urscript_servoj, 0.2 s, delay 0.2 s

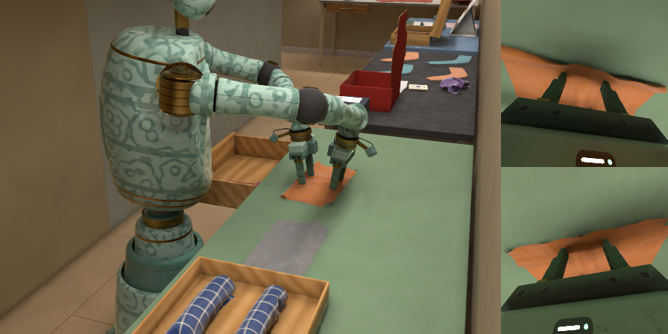R joints 94 8 -110 64 -100 83 60, 534 -28 821, -14 9 -99, -51 -86 0, 64. L joints 82 20 -97 103 90 -91 82, 449 19 820, 15 -9 -98, 53 85 0, 64. Torso joints 288. Base. Camera 107 -1578 1512, 10 92 -38, 99 -11 0
servoj([1.6378, 0.1319, -1.9151, 1.1163, -1.7394, 1.4419, 1.0482]) # right
rq_move(106) # right
servoj([1.4383, 0.3434, -1.6858, 1.7984, 1.5696, -1.5831, 1.4293]) # left
rq_move(107) # left
set_torso([0.288])
set_base([0.000, 0.000, 0.0000])

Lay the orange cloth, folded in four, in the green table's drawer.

servoj([1.6386, 0.1079, -1.9122, 1.0823, -1.7330, 1.4545, 1.0330]) # right
rq_move(86) # right
servoj([1.4452, 0.3553, -1.6810, 1.8016, 1.5807, -1.5847, 1.4185]) # left
rq_move(87) # left
set_base([0.000, 0.000, 0.0004])
